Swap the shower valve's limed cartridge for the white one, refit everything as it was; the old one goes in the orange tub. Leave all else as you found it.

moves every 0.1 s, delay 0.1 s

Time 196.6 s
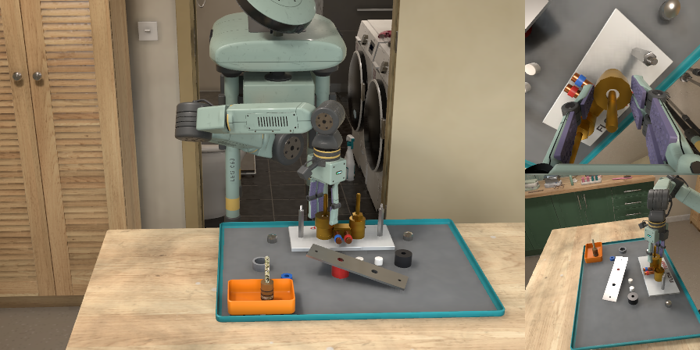C522 R536698672500600500446500584048e455650710

R500500501500507500500
hold
R500500499
hold
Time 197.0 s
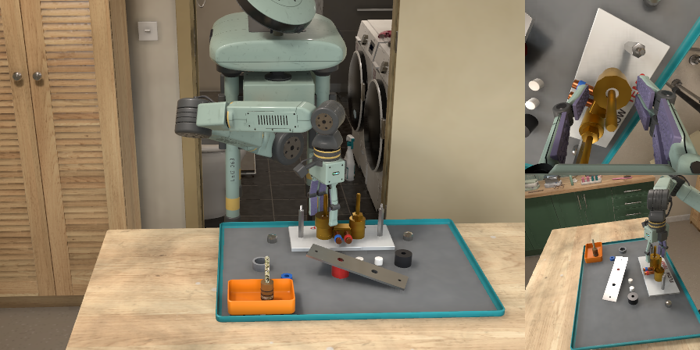C522 R536698672500600500456500590062e455649710

hold
hold
R500484500
R499467500500499500480
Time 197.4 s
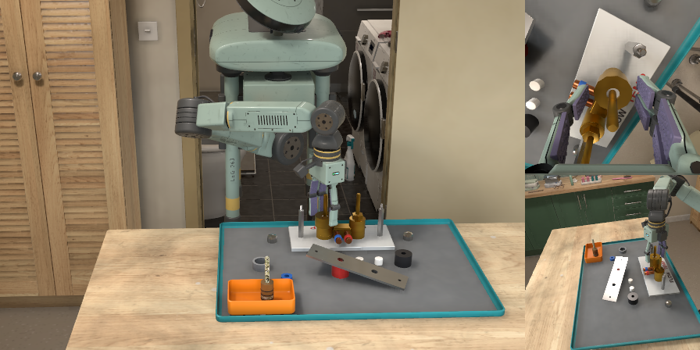C522 R536695672500600500456500590062e456648711

R497458495500492500500e508490500
R495459489500482500500e509497495
R490472479500467500500
R486487472499455500500
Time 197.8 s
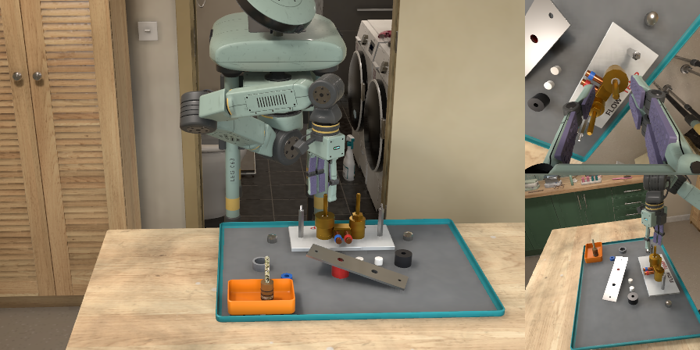C522 R534679667501600500432500574042e459647709

R484500468499449500500
R484506467500447501500
R484510468500448501500e503512491
R484513469499449501500e501498500
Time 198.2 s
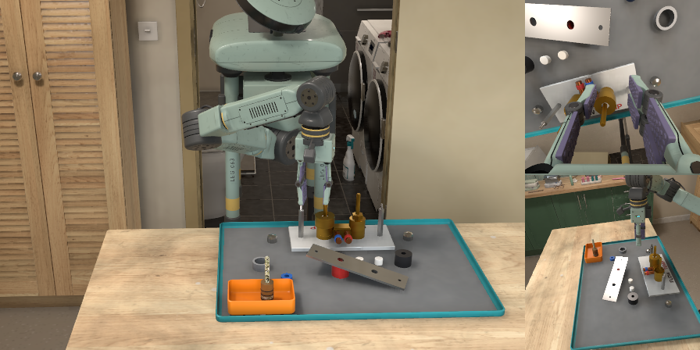C522 R527680653501600501400500505042e461655703

R484515468499449500500e501500499
R484517468499449500500e502503497
R484519468499449500500e502511494
R484521468499448500500e504508494
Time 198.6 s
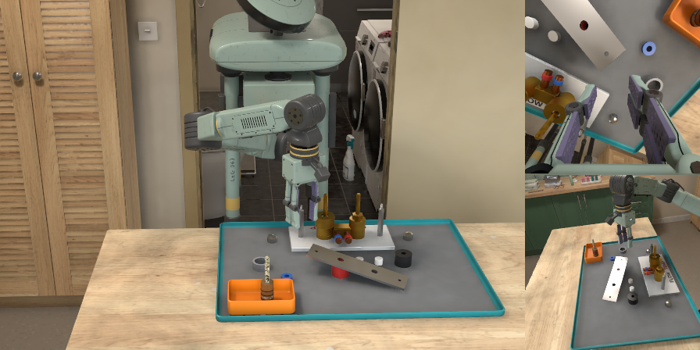C522 R520686641500600501420500441042e461655702

R484525468499449500500e504508494
R484527469499450500500
R487529474499458500500
R491528480499469500500e501513495
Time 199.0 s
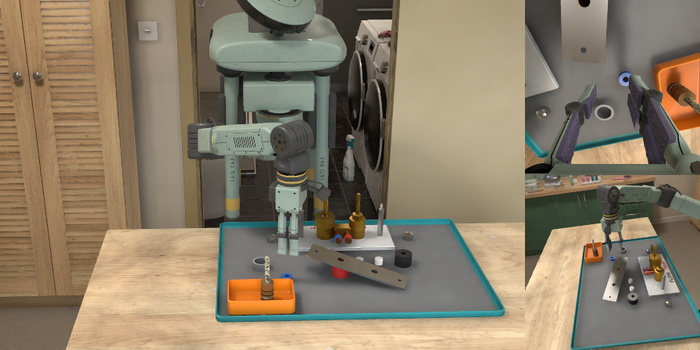C522 R513698626501600501488501401042e464663698

R495517490499483501500e500503499
hold
R500500500
hold
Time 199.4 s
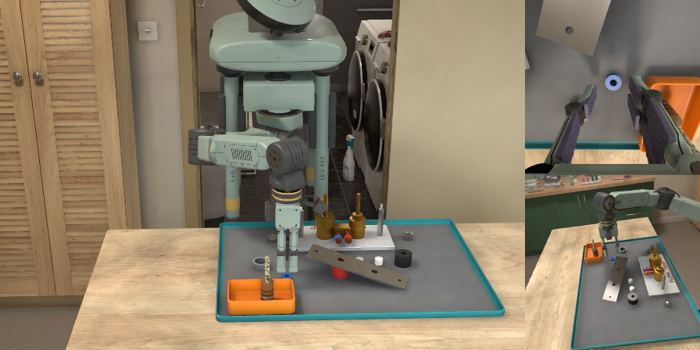C522 R511703624500600500503500400042e464664697

hold
hold
R501512500
R501522499500500499489
R500522499
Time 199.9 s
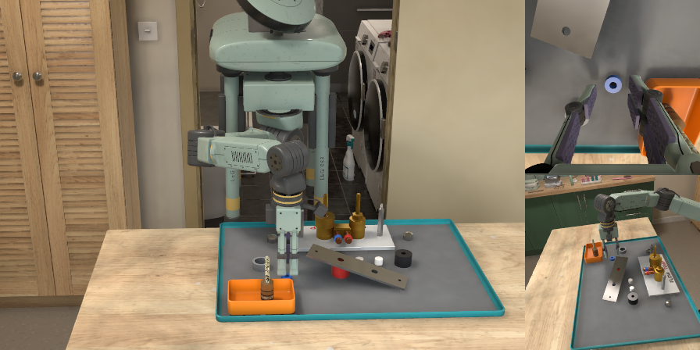C522 R512708624500600500503500400041e463666697

R500515500500500500500
R500507501
hold
hold
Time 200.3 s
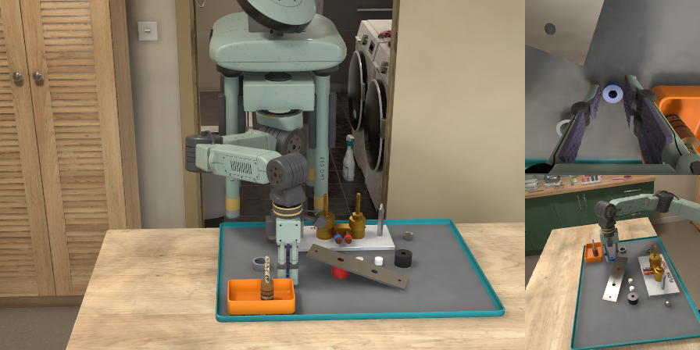C522 R512712624500600500503500400031e462668697

R500500500500500500469
hold
hold
hold
hold
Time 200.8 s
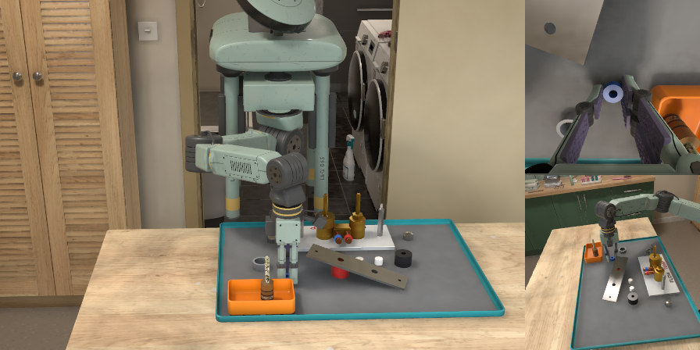C522 R512712624500600500503500400024e462668697

hold
hold
hold
hold
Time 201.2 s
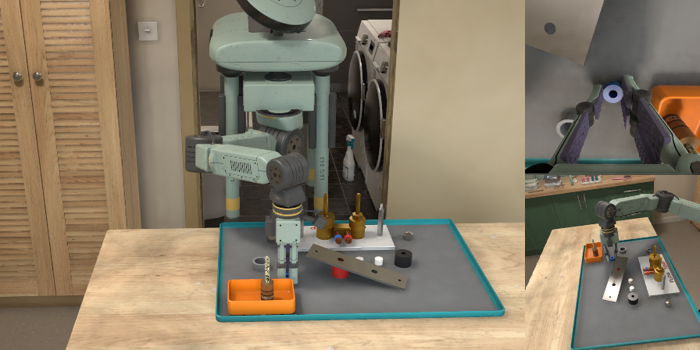C522 R512712624500600500503500400023e462668697

hold
R501486503
R504472508
R508464517
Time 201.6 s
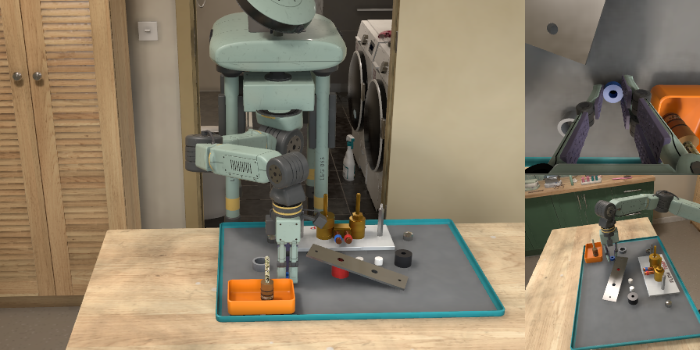C522 R512707625500600500503500400023e462665698

R512464525
R516466531
R518469535
R519472537
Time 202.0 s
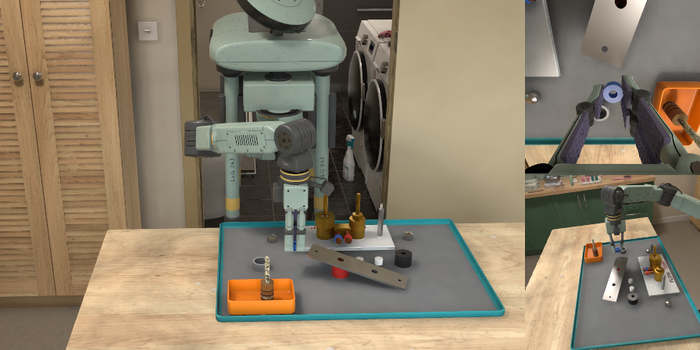C522 R517694634500600499503499400023e461659701

R519476538
R520479539
R520480540
R521483542
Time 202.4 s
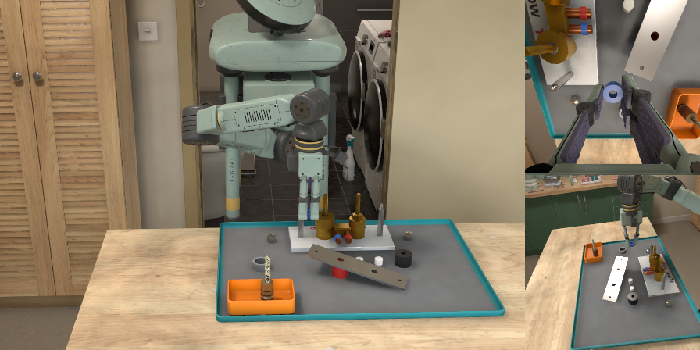C522 R526683651500600499503499400023e460652705

R520487541
R518494535
R514500527
R508502516
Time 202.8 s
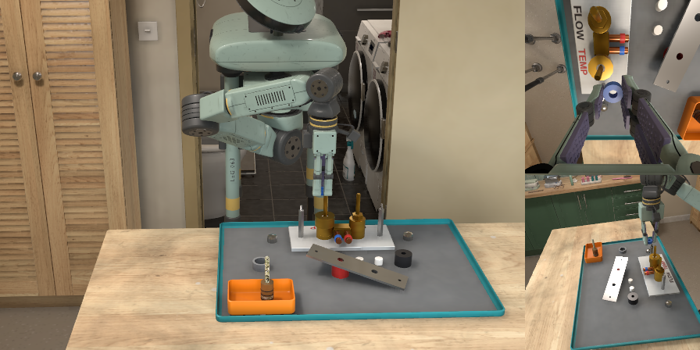C522 R535677669500600499503499400023e459646709

hold
hold
hold
hold
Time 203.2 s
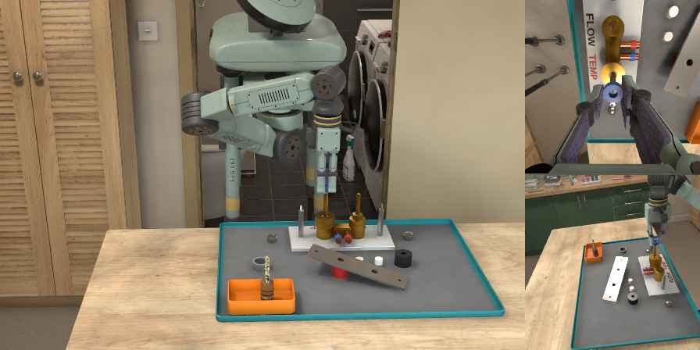C522 R536677672500600500503500400023e459646709

hold
R501502500
R501503500
R500506500
R500511500
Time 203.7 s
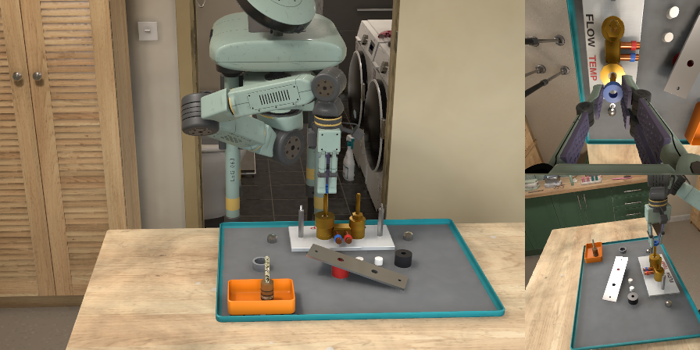C522 R537678672500600500503500400023e459647709

R500518500
R500525500
R500529500
R500527500
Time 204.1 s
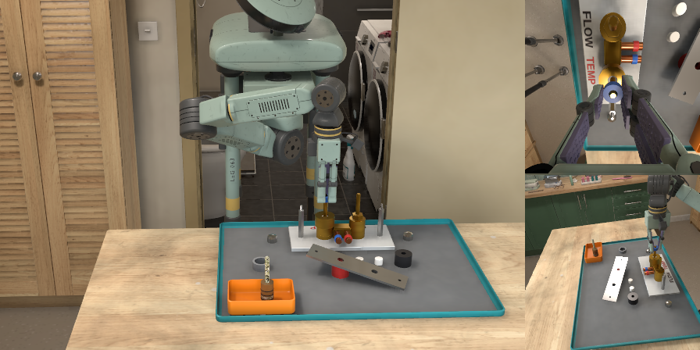C522 R536688672500600500503500400023e457652708

R500517500
R500509500
hold
hold
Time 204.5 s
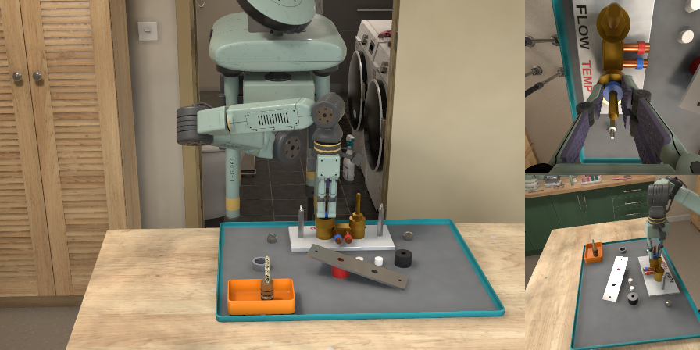C522 R537694672500600500503500400023e456654707

R500501500500500500519
hold
hold
hold
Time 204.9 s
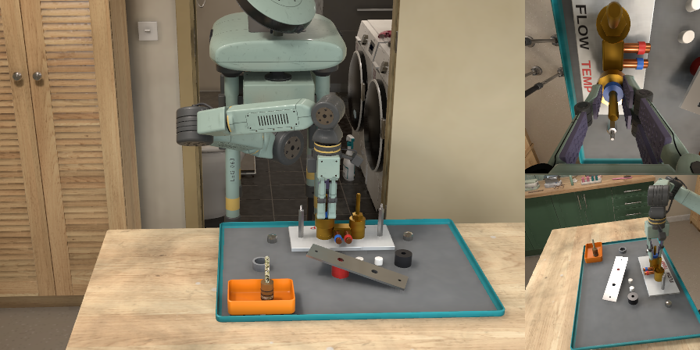C522 R537695672500600500503500400029e456654707

hold
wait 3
R500500500500500500516
hold
hold
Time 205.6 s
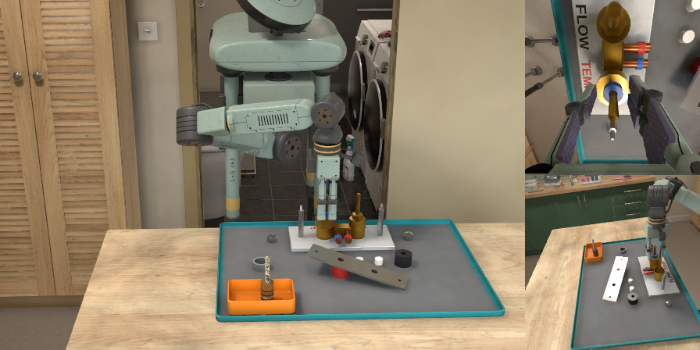C522 R537694672500600500503500400044e456654707

hold
hold
hold
R499503500500501500500
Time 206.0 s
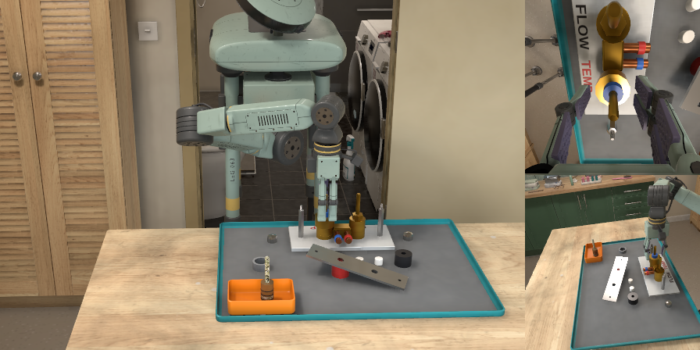C522 R537695672500600500503500400058e456654707

R499510500500504500500
R499511500500505500460
R500506500500502500460
R500501500500500500460
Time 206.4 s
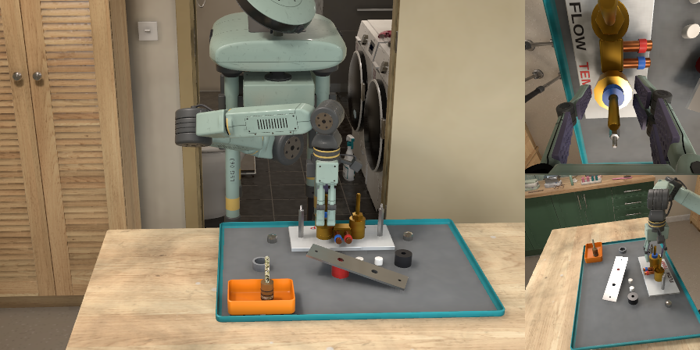C522 R536698672500600500498500400050e455655708

R500500500500500500460
R500500500500500500490
R500500500500500500490
R500500500500500500490
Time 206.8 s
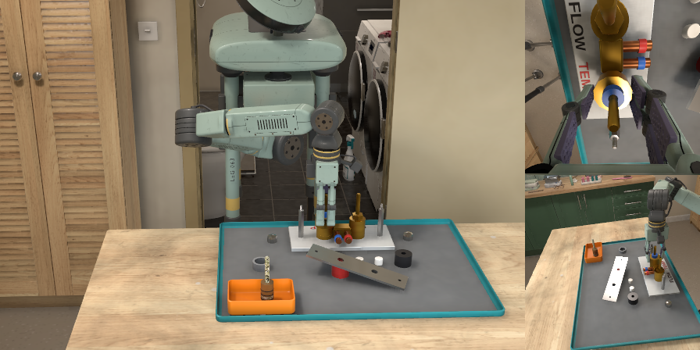C522 R536698672500600500498500400047e455655708

hold
R500500500500511500500
R500500500500531500500
R500500500500546500500e501487507
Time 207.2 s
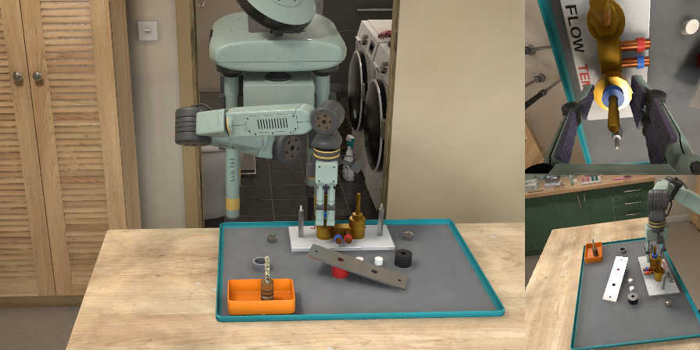C522 R536698672500600500479500402048e455652709

R500500501500550500500e500494503
R500500501500553500500e500502499
R500500500501553500500e501499500
R500500501501547500500e500497501
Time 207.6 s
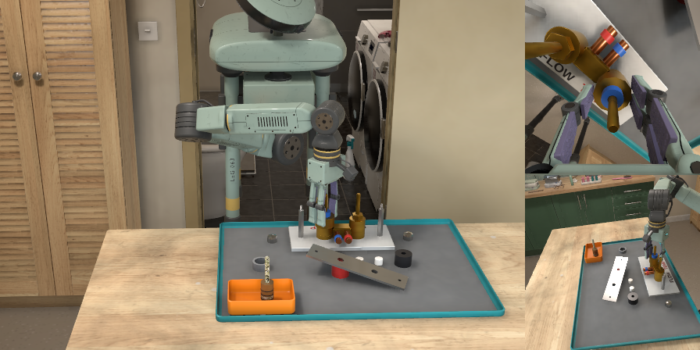C522 R536698672500600500425500434048e455652709

R500500500500537500500e499502499
R500500501500525500500
R500500500500512500500
hold
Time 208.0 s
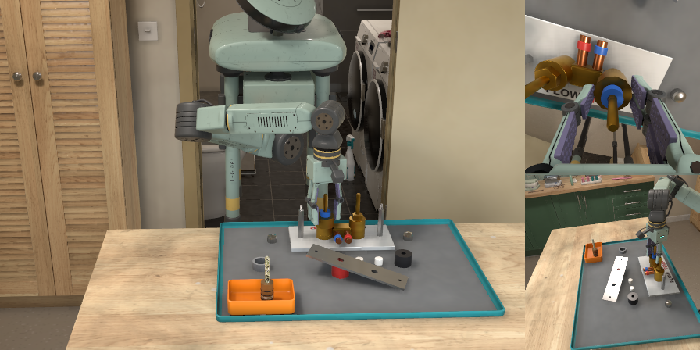C522 R536698672500600499404500473048e455652709

hold
R500500500500503500510
hold
hold
hold
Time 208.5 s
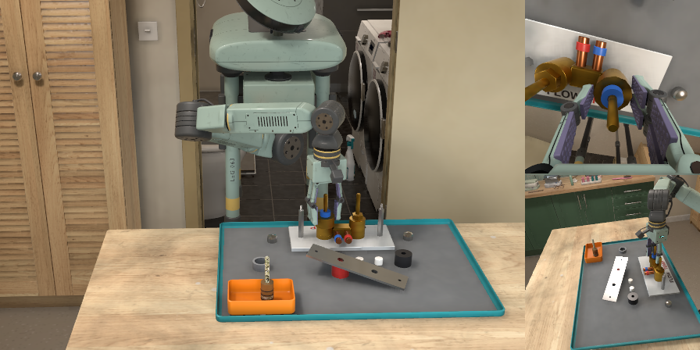C522 R536698672500600499403500475052e455651709

hold
hold
R500492500
R500478500
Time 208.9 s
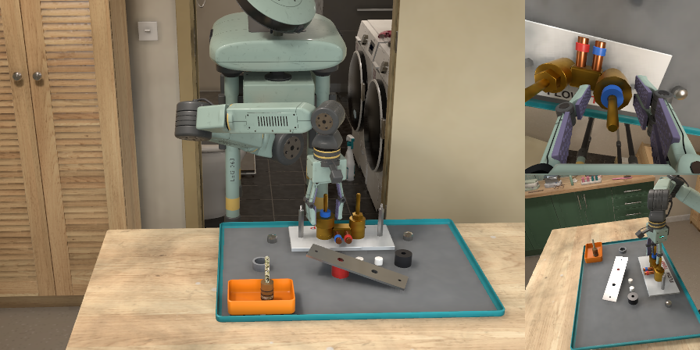C522 R536698672500600500403500476057e455651709

R500466500
R501460500
R498461496500501495488
R492470488500504487500
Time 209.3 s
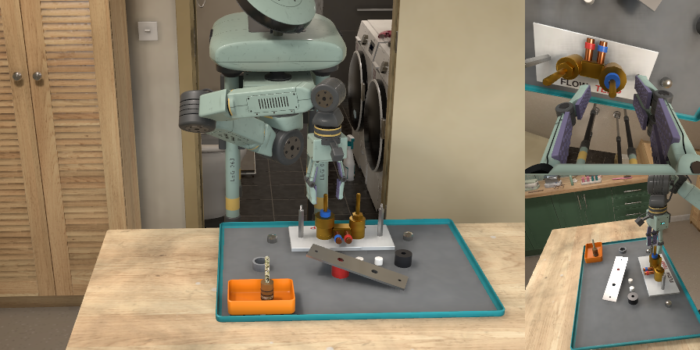C522 R536682672501600499403501476057e458645711

R487480481500507481500
R485491477500509477500
R485498476499509475500e469541508
R484499474499510474500
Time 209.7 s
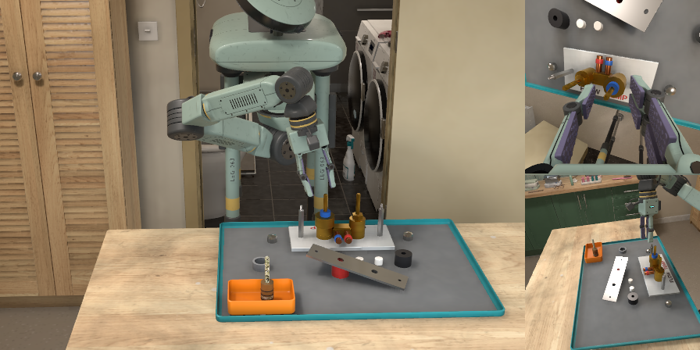C522 R531675663530595497405530487045e449652715

R485500476499510475500
R487502477499510475500
R489504478499509475500
R490507479499509475500
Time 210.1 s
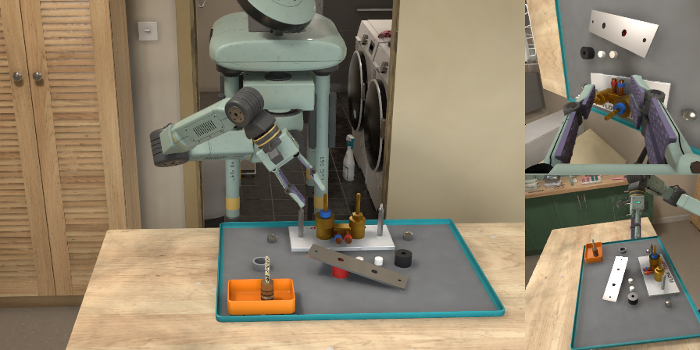C522 R524675652566574487426567500045e436677721

R491510479499510475500
R491510480499510475500
R491510481499509475500
R491509481499509476500
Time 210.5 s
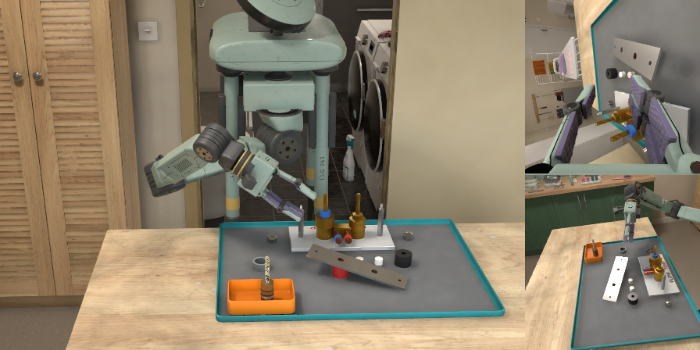C522 R520679644585547476453588507045e433695725

R493507485500507481500
R497503493500504491500
hold
hold
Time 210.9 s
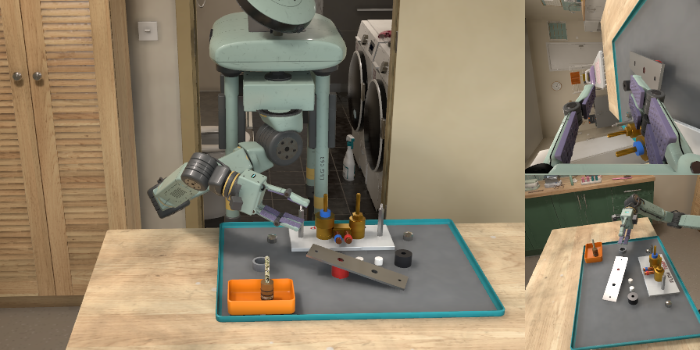C522 R518681639591528469474596509045e434713729

hold
Re496493503
Re488476510
Re484462514
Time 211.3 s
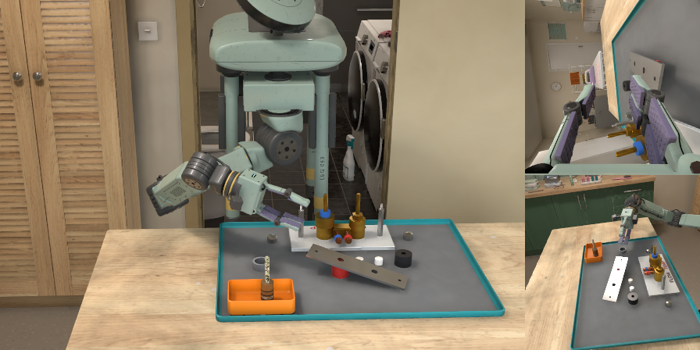C522 R518681639591528468474596509045e433711730

R500500500e485458516
Re489456513
Re492457512
hold
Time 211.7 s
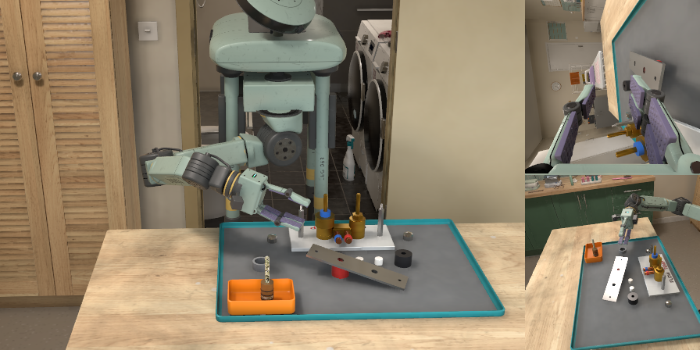C522 R518682639591528469473596509045e427694736

hold
Re500448512
R500500500e503430513
Re507446509
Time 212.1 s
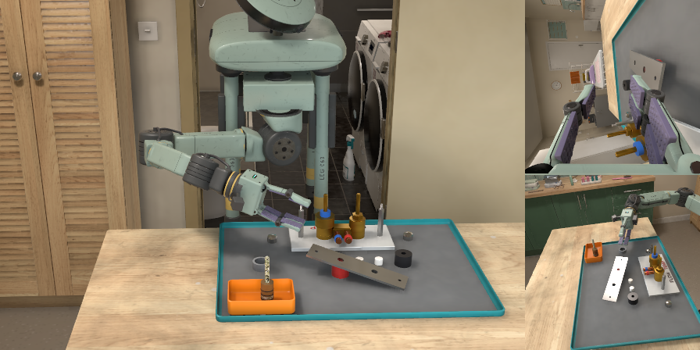C522 R518682639591528469473596509045e426679739

Re508462505
Re511463502
Re513463502
Re513468501
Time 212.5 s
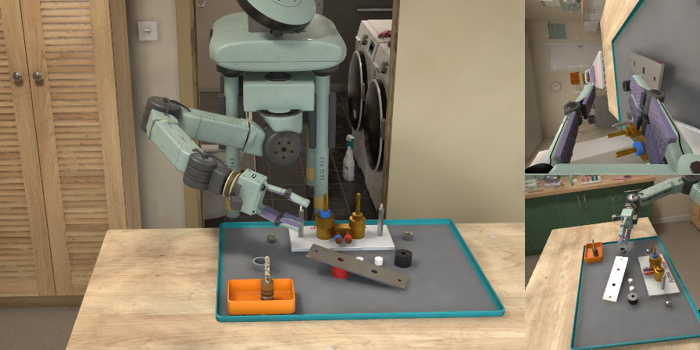C522 R518681639591528469474596509045e430659742

hold
R500500500
hold
hold
R500510500500500500508
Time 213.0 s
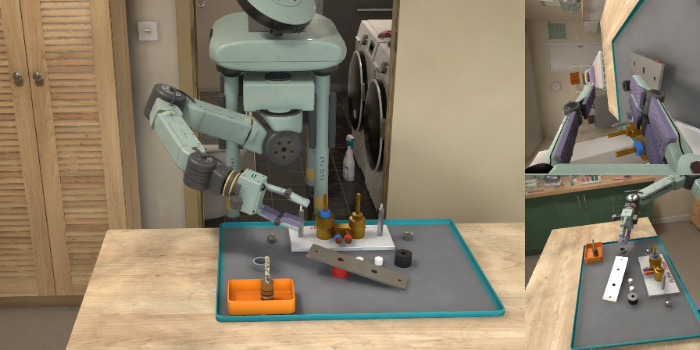C522 R518681639591528469474596509045e433651743

R501520500e493520496
R501525499
R502524499
R504524499
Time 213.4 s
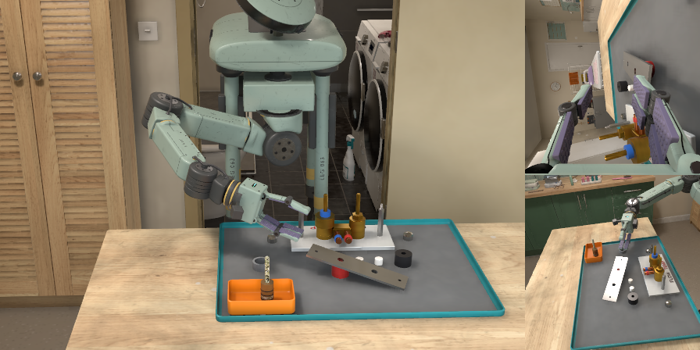C522 R518688639591528469474596509053e431657741

R506523499499500500500
R511518496
R518513494
R520509494500500500500
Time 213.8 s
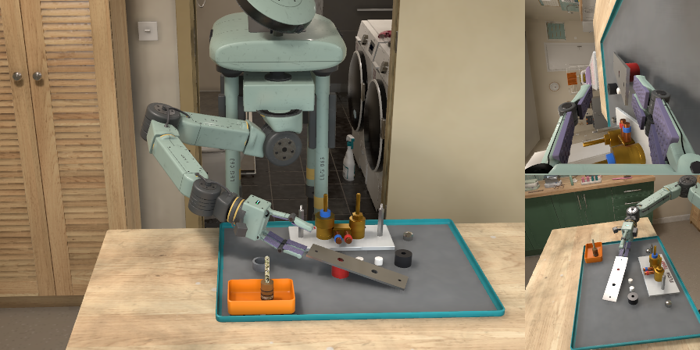C522 R522698637591527468474596508053e430664736

R518508494
R514506495
R510504497
R505502498
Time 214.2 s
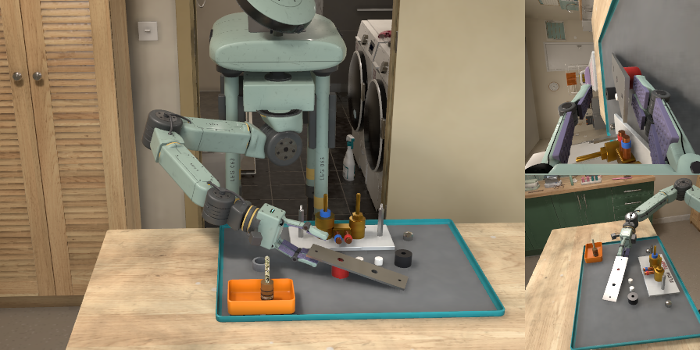C522 R530702635591527469474596508053e432666732

hold
hold
R500499501500500500460
R500499501500500500460
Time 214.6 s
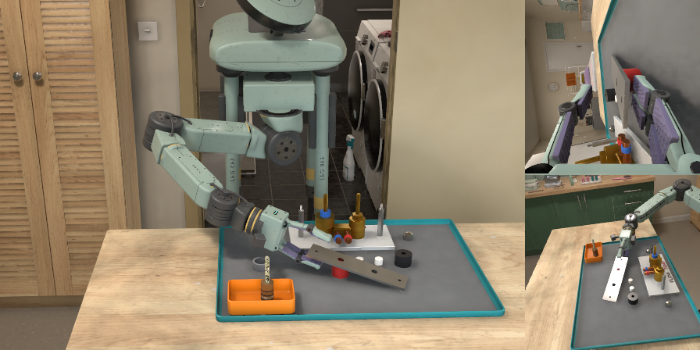C522 R530702634591527468474596508053e432666731

R500500500500500500460
R500500500500500500460
R500500500500500500460
hold
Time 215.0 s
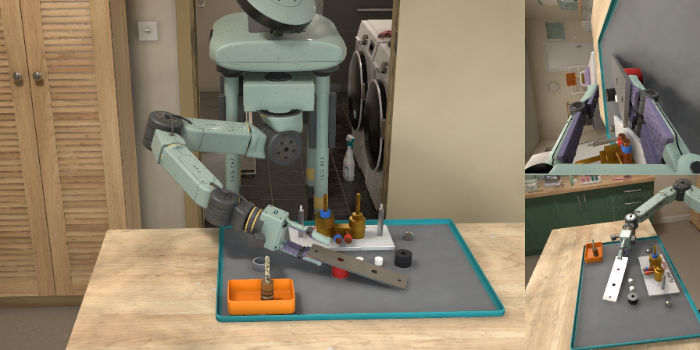C522 R530702635591527468474596508031e432666731

hold
hold
R500500500
hold
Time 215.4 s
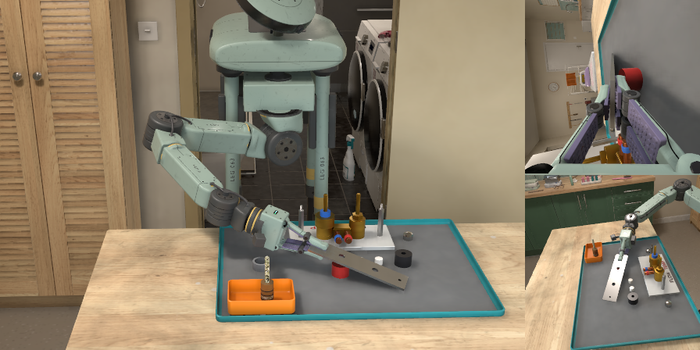C522 R530702635591527468474596508005e432666731

hold
hold
hold
hold
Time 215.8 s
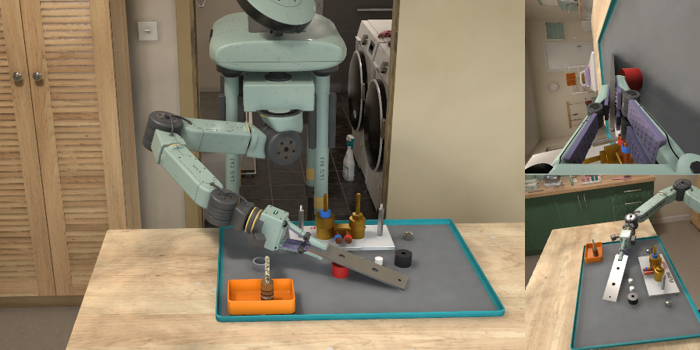C522 R530702635591527468474596508004e432666731

R500492500
R500484500
R500478500
R500477500498499500500e503486503
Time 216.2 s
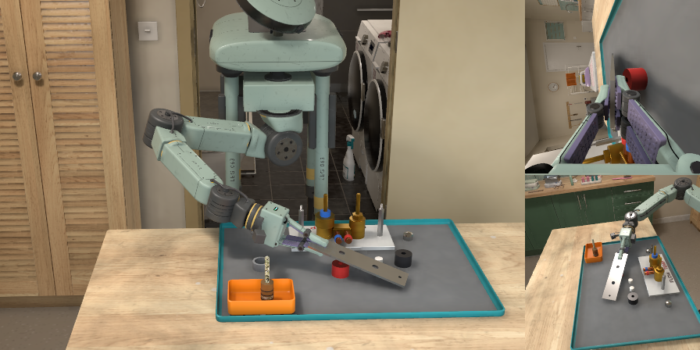C522 R530697635591528468474596509004e433662732

R500481500489497503500
R500486500478494506500
R499492500471491508500
R499497499466490510500
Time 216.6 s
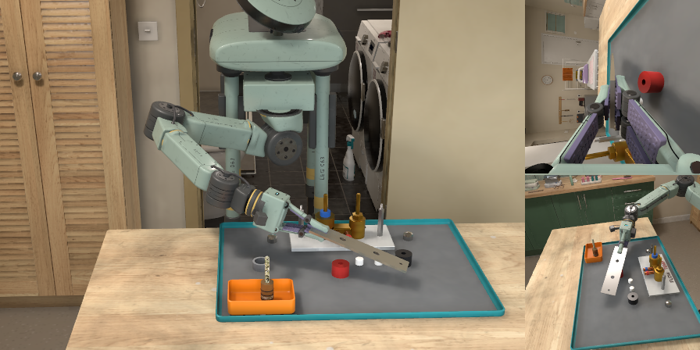C522 R531691635591528468468594491004e433661733

R500500500465490510500
R500500500465490510500
R500499500466490511500e497516499
R500500500466490511500
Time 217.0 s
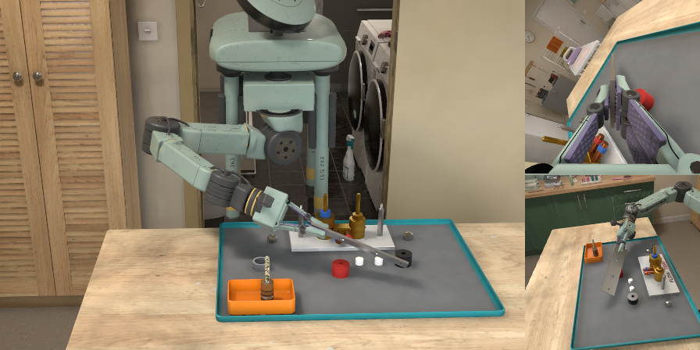C522 R530690634591527468459564436004e430672733

R501500500466490511500
R500500500466490510500
R500499500466490510500
R500499500465490511500
